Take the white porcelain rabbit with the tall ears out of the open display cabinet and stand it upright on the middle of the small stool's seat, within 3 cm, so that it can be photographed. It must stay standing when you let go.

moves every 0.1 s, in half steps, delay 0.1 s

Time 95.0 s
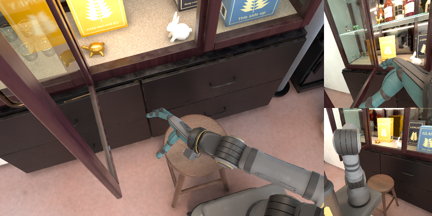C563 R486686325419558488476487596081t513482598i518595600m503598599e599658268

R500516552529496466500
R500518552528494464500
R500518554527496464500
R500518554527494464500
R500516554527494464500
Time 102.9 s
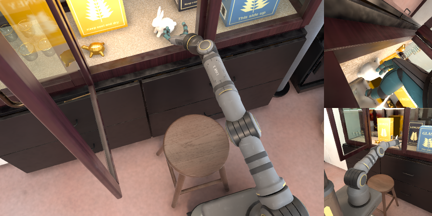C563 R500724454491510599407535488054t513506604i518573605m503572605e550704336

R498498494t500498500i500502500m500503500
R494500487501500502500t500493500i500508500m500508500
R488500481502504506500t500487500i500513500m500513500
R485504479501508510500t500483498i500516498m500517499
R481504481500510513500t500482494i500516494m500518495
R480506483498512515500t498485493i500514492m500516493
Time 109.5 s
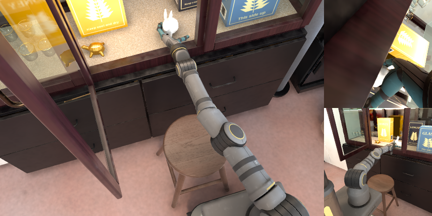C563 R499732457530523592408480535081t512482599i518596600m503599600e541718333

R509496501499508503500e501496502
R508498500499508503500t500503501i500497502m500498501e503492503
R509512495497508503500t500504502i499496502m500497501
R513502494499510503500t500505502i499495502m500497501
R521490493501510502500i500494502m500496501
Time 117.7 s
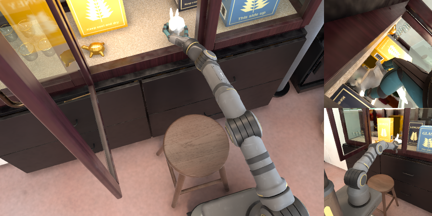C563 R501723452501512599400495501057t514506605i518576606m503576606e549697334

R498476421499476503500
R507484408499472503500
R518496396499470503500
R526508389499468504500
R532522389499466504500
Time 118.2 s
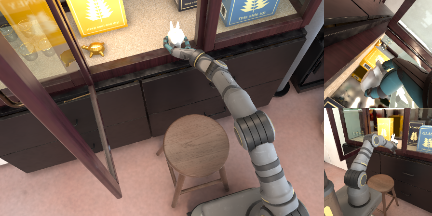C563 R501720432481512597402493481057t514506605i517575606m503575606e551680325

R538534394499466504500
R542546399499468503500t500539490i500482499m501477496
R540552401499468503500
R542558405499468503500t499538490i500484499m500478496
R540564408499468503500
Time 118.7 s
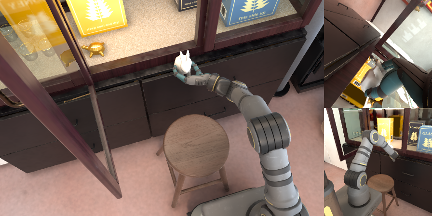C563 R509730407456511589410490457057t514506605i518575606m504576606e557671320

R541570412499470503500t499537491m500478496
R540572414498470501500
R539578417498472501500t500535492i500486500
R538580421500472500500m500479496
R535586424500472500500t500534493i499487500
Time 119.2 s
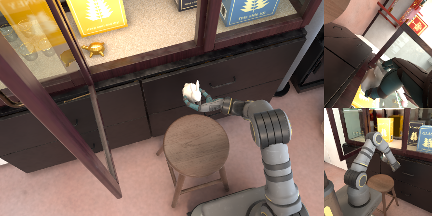C563 R518746387436511576423489437057t513506605i518575606m504576606e560675324

R534588427500472500500
R532592429498474501500
R530594436498476501500e514570544
R527592445499478498500t501540489i499482499m500477495e532568540
R521586454499480498500t502541489e540566536
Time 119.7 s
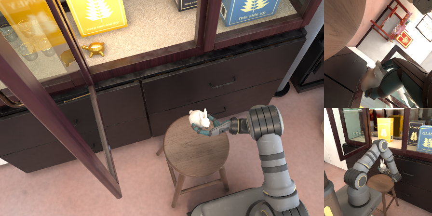C563 R525767370422511561438488423057t513506605i518576606m504576606e561689334

R516574466500482500500i499481499m500476495e529562526
R511562476500486500500e515558521
R507548483500490500500
R505534490499492498500
R503520495
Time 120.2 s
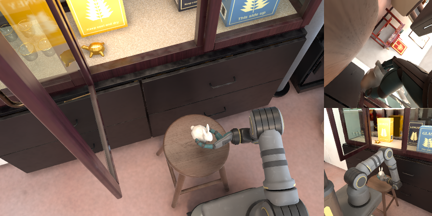C563 R527783363415511552447489416057t513506605i518575606m504576606e567703340

hold
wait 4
R501498502
hold
hold
hold
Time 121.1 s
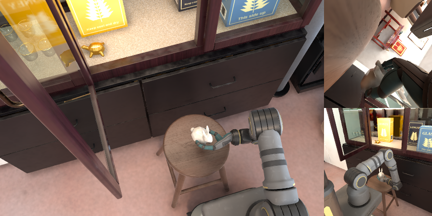C563 R528785363414512550449489415057t513506605i518575606m504576606e567705341

R500512500
R500526500
R500540500498500501500
R500548500i500482499m500477495
R500548500
R500544500498500501500
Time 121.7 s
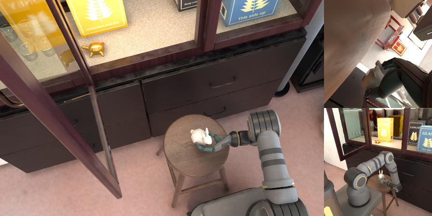C563 R527792363414512550449488415057t513506605i518575606m504576606e568712342

R500534500
R500526500
R502516499
R502510499
hold
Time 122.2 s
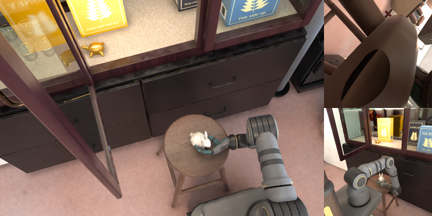C563 R527800363414512550449487415057t513506605i519575606m504576606e569720342

hold
R500498500
hold
Rt503540489i499483499m499477495
hold
R500500500
R500504500t501530495i499488500m500483498
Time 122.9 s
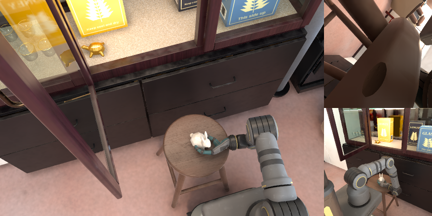C563 R527800363414512550449487415056t514506605i518575606m504576606e569720342

Rt500510500i500496501m500494500
Rt500499500i501500500m501500500
Rt500498500i501501500m501501500
Rt500498500i501502500m501502500
Rt500498500i500503500m500502500
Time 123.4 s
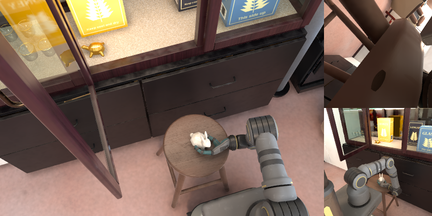C563 R527801363414512550449487415061t513504605i518577606m504577606e569721342

Rt500495499i500506500m500506500
Rt500488499i500511498m500511500
Rt500486498i500516494m500515497
Ri499511495m500510497
Rt500496499i499506497m500504498
Ri499500500m500499501
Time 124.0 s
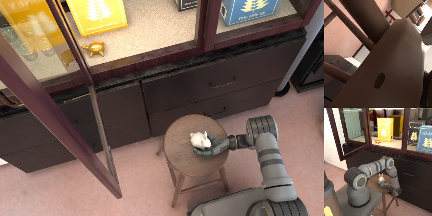C563 R527801363414512550449487415081t513490603i518593602m504592604e569721342

R502498499t500498499i500500501m500500501
R509496495t500492496i500506497m500506497
R519494488i500504497
R535490478i500501499e526488502
R549486470i500502498e543480503
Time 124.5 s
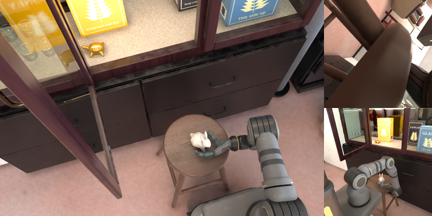C563 R530800361414512550449487415081t513483600i518596601m504597602e569720342

R563478461
R572470454500500500500e560468498
R575460451e569456493
R572456454e566456490
R561456460
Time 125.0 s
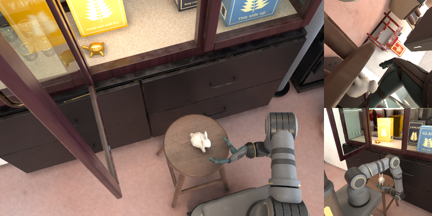C563 R545794352415512551448488415081t513481599i518595601m504598601e581713342

R549458468e532458488
R533466479e532470488
R523474487e528476489
hold
R503494497
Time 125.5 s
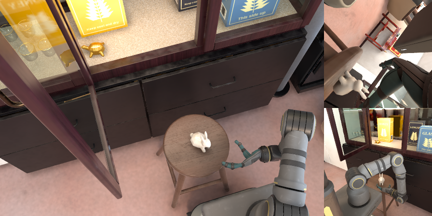C563 R554786346414512550448488415081t513481599i518596601m504598601e590705340

hold
hold
hold
hold
hold
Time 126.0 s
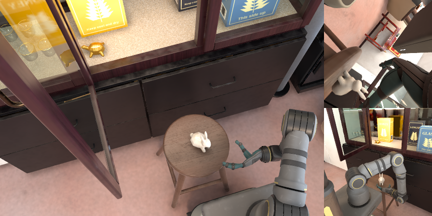C563 R555786345414512550449488415081t513481599i518596601m504598601e591704339

hold
hold
hold
hold
hold
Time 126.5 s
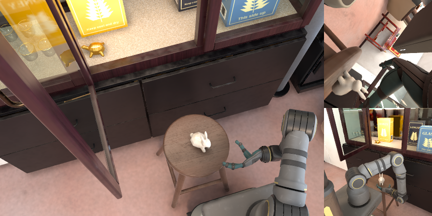C563 R555786345414512550449488415081t513481599i518596601m504598601e591704339

done
